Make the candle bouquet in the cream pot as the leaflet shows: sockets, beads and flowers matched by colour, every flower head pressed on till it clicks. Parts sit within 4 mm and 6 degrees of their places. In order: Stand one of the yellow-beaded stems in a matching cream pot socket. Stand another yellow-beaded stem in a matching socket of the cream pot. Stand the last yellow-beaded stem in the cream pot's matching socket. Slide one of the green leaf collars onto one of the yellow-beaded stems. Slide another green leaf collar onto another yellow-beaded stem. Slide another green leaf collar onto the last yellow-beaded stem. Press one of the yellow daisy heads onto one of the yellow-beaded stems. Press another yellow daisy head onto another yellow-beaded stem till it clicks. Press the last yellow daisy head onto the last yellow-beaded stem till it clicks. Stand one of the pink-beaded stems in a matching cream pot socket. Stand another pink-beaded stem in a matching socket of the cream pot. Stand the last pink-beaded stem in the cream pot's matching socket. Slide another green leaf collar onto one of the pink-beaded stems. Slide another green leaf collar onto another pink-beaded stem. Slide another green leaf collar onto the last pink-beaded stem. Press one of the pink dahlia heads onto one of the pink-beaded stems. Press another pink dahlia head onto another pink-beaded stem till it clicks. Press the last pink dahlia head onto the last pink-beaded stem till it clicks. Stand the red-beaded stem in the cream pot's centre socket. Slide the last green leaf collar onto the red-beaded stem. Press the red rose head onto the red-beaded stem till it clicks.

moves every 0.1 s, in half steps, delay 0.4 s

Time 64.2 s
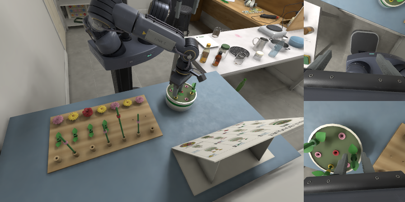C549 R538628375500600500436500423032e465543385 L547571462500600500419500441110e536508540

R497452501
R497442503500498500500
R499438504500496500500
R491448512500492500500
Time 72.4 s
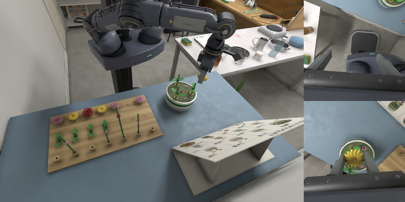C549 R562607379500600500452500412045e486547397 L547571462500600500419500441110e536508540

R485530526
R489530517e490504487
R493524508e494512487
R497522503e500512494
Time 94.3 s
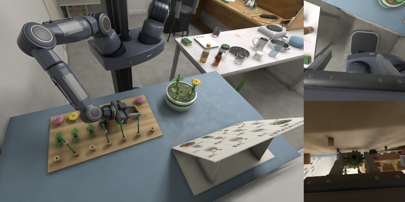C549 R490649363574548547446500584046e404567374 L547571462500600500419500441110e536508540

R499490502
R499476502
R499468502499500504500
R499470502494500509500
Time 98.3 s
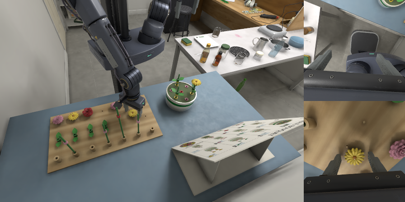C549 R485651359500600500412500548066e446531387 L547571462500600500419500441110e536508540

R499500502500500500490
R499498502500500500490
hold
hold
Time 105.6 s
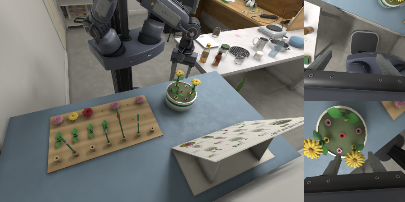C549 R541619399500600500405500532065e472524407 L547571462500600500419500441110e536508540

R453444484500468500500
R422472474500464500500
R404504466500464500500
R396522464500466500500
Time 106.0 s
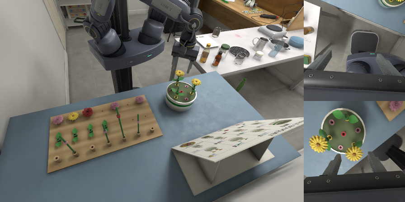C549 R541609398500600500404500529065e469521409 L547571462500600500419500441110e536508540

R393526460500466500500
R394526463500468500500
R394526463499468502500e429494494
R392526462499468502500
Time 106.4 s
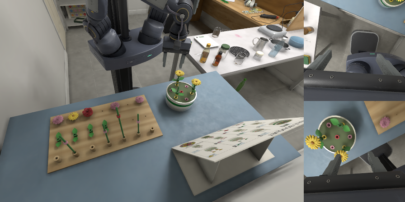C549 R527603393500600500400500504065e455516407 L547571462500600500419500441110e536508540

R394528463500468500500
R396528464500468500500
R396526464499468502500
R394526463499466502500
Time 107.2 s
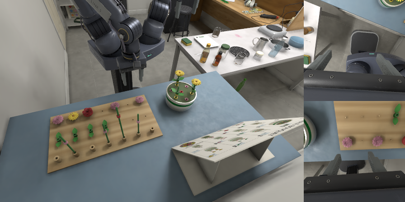C549 R482615376500600500410500457065e425512408 L547571462500600500419500441110e536508539

R396526464499468502500
R396526464500466500500
R394526463500466500500
R396526464497468501500
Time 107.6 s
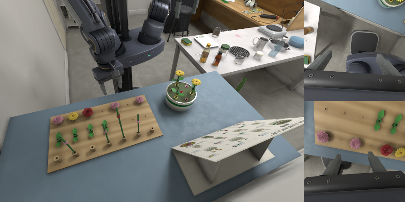C549 R459621368501600500423501436065e416512410 L547571462500600500419500441110e536508539

R396528464499468502500
R405530467500468500500
R418532472500470500500e465528480
R448532484497476501500e471526480
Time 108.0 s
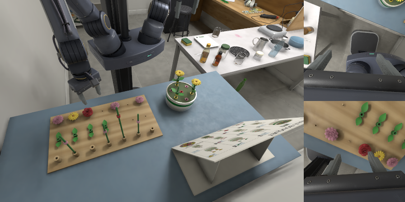C549 R437627359501600501441501419065e410515409 L547571462500600500419500441110e536508539

R477530493497484501500e486520482
R496518499
hold
R501498503500500500500
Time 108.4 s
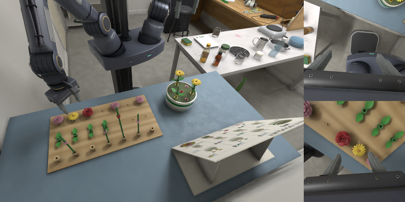C549 R417634352501600501461501408065e403520405 L547571462500600500419500441110e536508539

hold
hold
R499498502
hold
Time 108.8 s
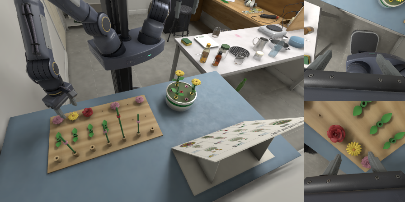C549 R414639350500600500468500405065e402523402 L547571462500600500419500441110e536507539

R501498503
hold
R500498504
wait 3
R502512501
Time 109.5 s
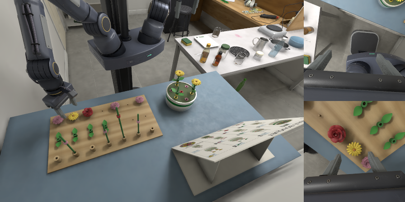C549 R414639351500600500468500405065e402523402 L547571462500600500419500441110e536507539

R502528501
R502544501
R502552501
R499546502
R499532502500500500460
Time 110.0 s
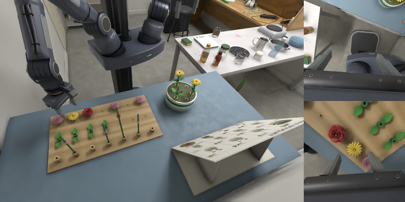C549 R414639351500600500468500405065e402523402 L547571462500600500419500441110e536507539

R499518502500500500460
R499506502497500501460
R501500503497500501460
R501498503500500500490
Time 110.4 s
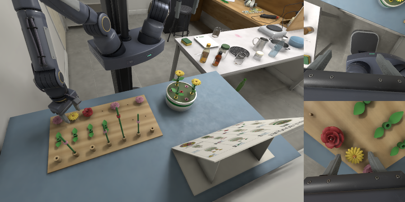C549 R415650351500600500468501405065e401528396 L547571462500600500419500441110e536507539

R499498502500500500490
R499498502500500500490
hold
hold
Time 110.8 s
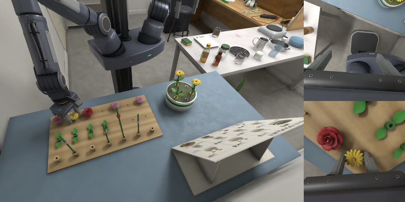C549 R415652351500600500468500405045e401530395 L547571462500600500419500441110e536507539

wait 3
R499482504
R501464503500504500500
R507436503500514500500
R519414505500524500500
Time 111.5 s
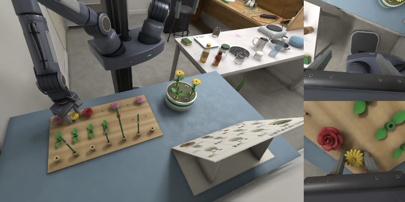C549 R415652351500600500468500405045e401530394 L547571462500600500419500441110e536507539

R543408510500532500500
R567420516500536500500
R588440515500536500500
R602460519501534498500
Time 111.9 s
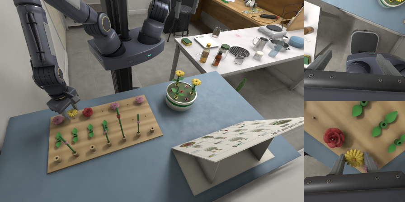C549 R416643351500600500461500408045e402526398 L547571462500600500419500441110e536507539

R608472521503532499500
R610476520500530500500
R609478519500530500500
R609478519501530498500e532504485
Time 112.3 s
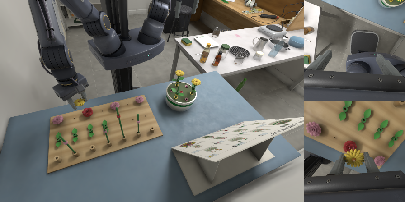C549 R431627353500600499439499421045e409516407 L547571462500600500419500441110e536507539

R610476520501530498500
R610476520500530500500
R610476520500530500500
R610478520498532499500
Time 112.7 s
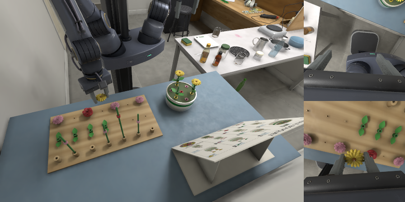C549 R454623357500600500423500437045e416515406 L547571462500600500419500441110e536507539

R608478521498530499500
R608476521501530498500
R609476519501530498500
R607478518500530500500
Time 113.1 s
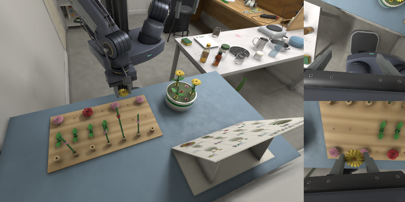C549 R478618361499600500411500455045e426516402 L547571462500600500419500441110e536508539

R609478519498530499500
R607478518499530497500
R606478520501530498500
R596480518500526500500e572528498
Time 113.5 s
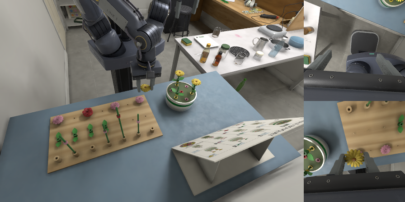C549 R502613365500600500403500477045e439518400 L547571462500600500419500441110e536508540

R570484513498520499500
R542490508498512499500
R519494505501506498500
hold
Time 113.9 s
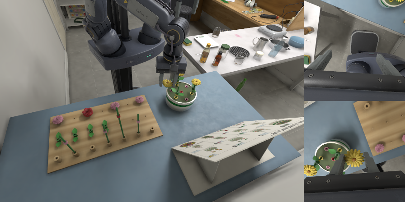C549 R525609369500600500400500499045e456522399 L547571462500600500419500441110e536508540

hold
hold
hold
hold
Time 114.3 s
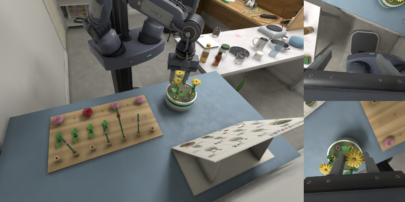C549 R534607371500600500400500507045e464525400 L547571462500600500419500441110e536508540

R496500499
hold
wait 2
R505504510
R512512518
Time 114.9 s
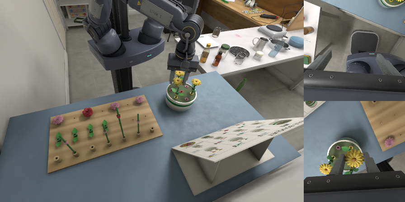C549 R533607371500600500400500507045e464525400 L547571462500600500419500441110e536508540

R519522523
R518530524
R511528517
R503526508
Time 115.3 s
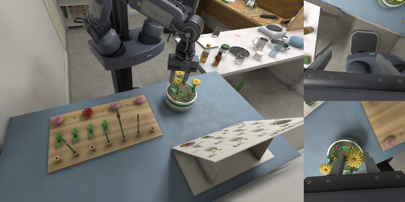C549 R534608372500600500400500507045e464525400 L547571462500600500419500441110e536508540

R499522502
R498522499
R497520501
R497522501
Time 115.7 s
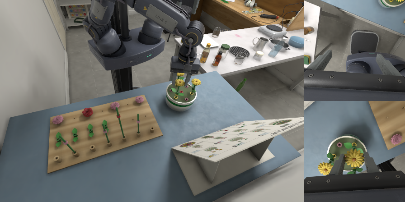C549 R538614376500600500400500507045e468527400 L547571462500600500419500441110e536508540

R497522501
R495526502
hold
hold
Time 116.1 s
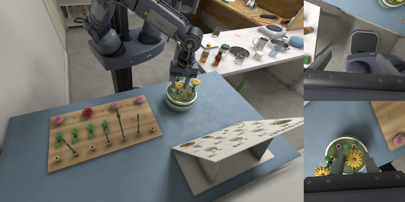C549 R538619376500600500400500507045e470529399 L547571462500600500419500441110e536508540

R493524502
hold
R493522502
R493514502
R493502502
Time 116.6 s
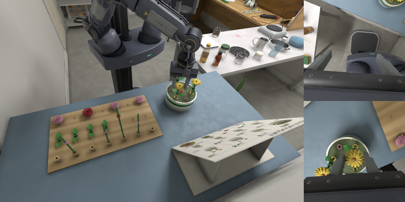C549 R539619376501600499400501507045e470529399 L547571462500600500419500441110e536507539

R493492502
R495482502
R495482502
hold
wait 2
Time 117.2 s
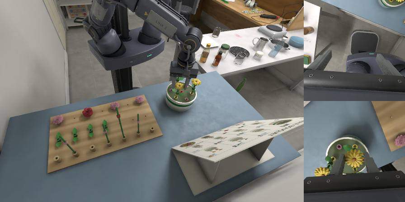C549 R538619375501600500400501507045e470529399 L547571462500600500419500441110e536508539

R497502503
R495508502
R496512500
R496510500499500502520
R496506500
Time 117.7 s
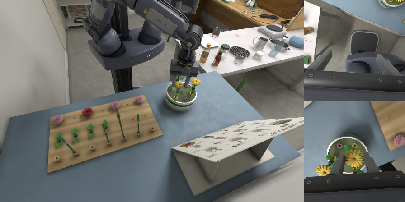C549 R538617376501600500400501507045e469528400 L547571462500600500419500441110e536508540

hold
hold
R499498502
hold
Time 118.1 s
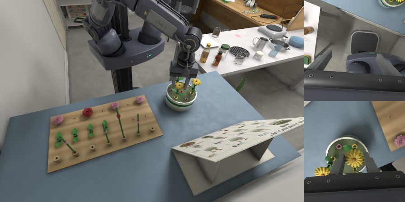C549 R538619376501600500400501507045e469528400 L547571462500600500419500441110e536508540

R499496502
R497484501
R497470501
R497454501500494500500
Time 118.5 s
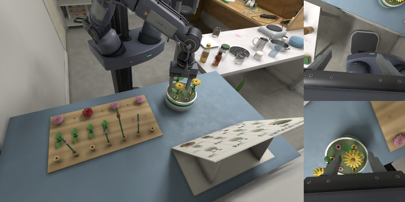C549 R538619376500600500400500507065e470529400 L547571462500600500419500441110e536508540

R498444499500488500500
R492440493500478500500
R482444486500468500500
R472456474500464500500
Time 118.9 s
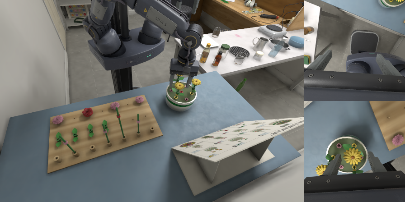C549 R538615376500600500400500506065e469528400 L547571462500600500419500441110e536508540

R464470466500462500461
R455488456500464500500e465504475
R447498449500462500500
R440506444500462500500
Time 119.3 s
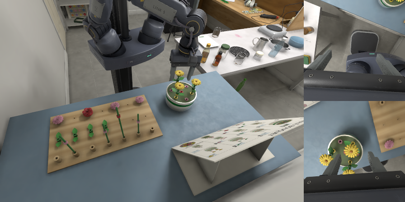C549 R536603373500600500401500487065e465524401 L547571462500600500419500441110e536508540

R440508444500464500500
R440508444500462500500
R442508445500462500500
R441508442499462502500
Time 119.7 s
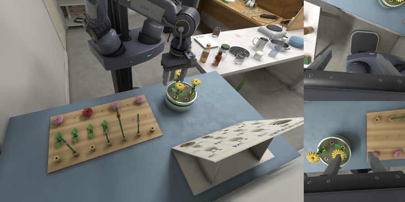C549 R526601363500600500408500460058e458524397 L547571462500600500419500441110e536508540

R442508445499464502500
R442506445500464500500
R441506442500462500500
R440508444500462500500
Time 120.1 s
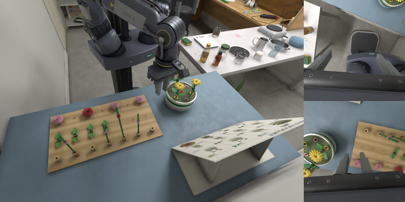C549 R513603351500600500423500436026e450526392 L547571462500600500419500441110e536508540

R445508448500466500500
R458504460498474499500
R472504474498482499500
R484502487500490500500
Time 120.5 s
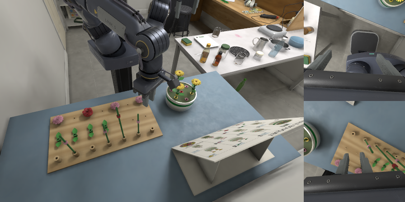C549 R501605338500600500443500417026e443529388 L547571462500600500419500441110e536508540

hold
hold
hold
hold
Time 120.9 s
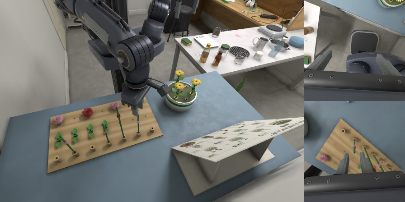C549 R493606330500600500459500409026e439532385 L547571462500600500419500441110e536508540

hold
R501498503
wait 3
R499510504
R500524504
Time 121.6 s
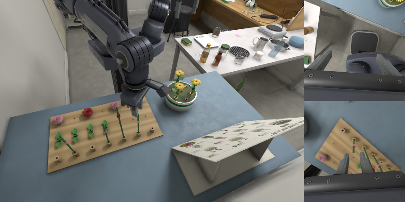C549 R493606330500600500459500409026e439532385 L547571462500600500419500441110e536508540

R500542504
R500550504e497520486
R499544504
R499528502500500500474
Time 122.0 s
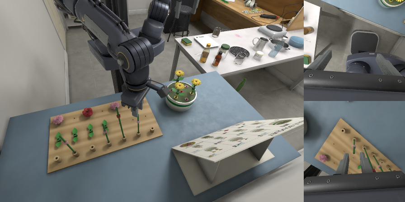C549 R493608330500600500459500409026e439532385 L547571462500600500419500441110e536508540

R499514502
R499506502
hold
hold
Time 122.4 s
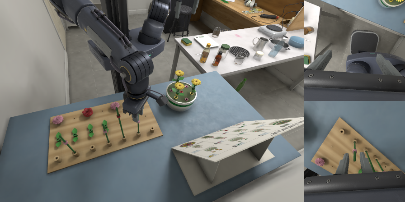C549 R493617331500600501459501409026e439536383 L547571462500600500419500441110e536508540

hold
hold
hold
hold
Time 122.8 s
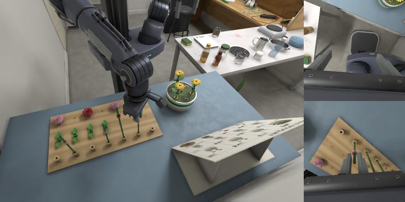C549 R493619331500600501459501409007e439536382 L547571462500600500419500441110e536508540

R499484502
R499468502
R499450502
R499436502
R500416504
R505402509
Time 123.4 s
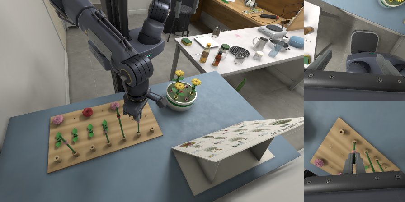C549 R493618330500600501459500409005e439536382 L547571462500600500419500441110e536508540

R519400523
R536406540
R552430559
R562448572
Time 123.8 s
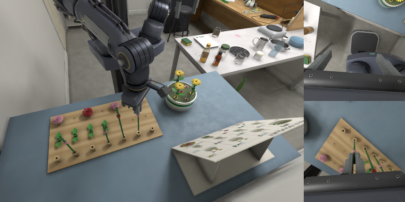C549 R493604331500600500459501409005e439532385 L547571462500600500419500441110e536508540

R570464579
R572474580
R572478580e533492515
R572478580e537496515
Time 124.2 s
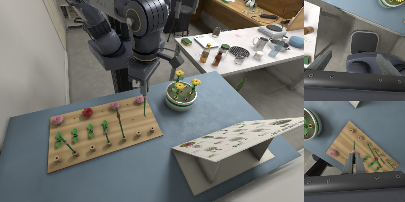C549 R501586338500600500459500409005e442526391 L547571462500600500419500441110e536508540

R572478580e542498519
R573476582e550498522
R572476580e551500522
R574476580e557504524
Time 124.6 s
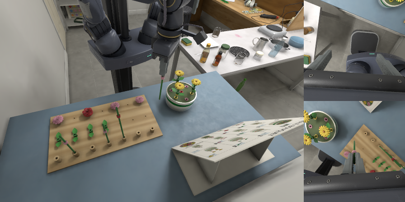C549 R516579355500600500459500409005e449523396 L547571462500600500419500441110e536508540

R572478580e560508528
R572482580e563512531
R569500576e560514528
R562520567e551516522
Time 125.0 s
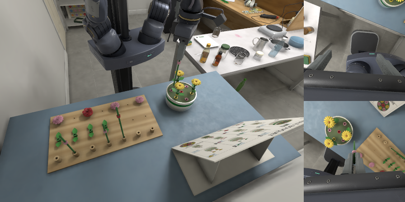C549 R532574372500600500459500409005e459522400 L547571462500600500419500441110e536508540

R543544549e532516511
R522560530
R509556514
R502538505
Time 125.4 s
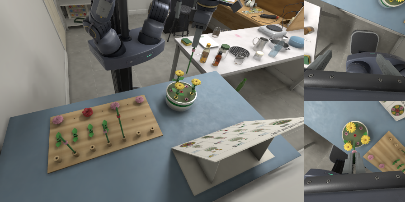C549 R548572389500600500459500409005e472524407 L547571462500600500419500441110e536508540

R499520502
hold
hold
hold
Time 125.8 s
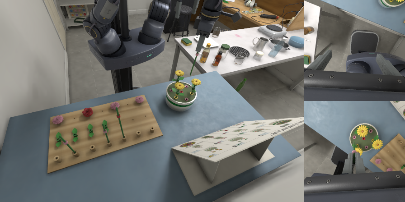C549 R555583397500600500459500409005e477527408 L547571462500600500419500441110e536508540

hold
R496498500
hold
R496498500
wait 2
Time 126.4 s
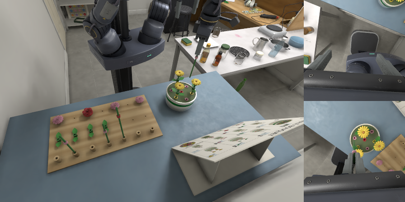C549 R555585397500600501459501409005e477527407 L547571462500600500419500441110e536508540

hold
R498510499
R498524499
R498542499
R497552501
R496552500
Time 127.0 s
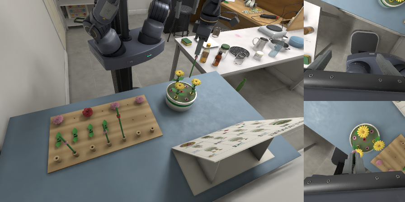C549 R554585397500600501459501409005e477527407 L547571462500600500419500441110e536508540

R496544500
R497534501
R497528501
R497530501
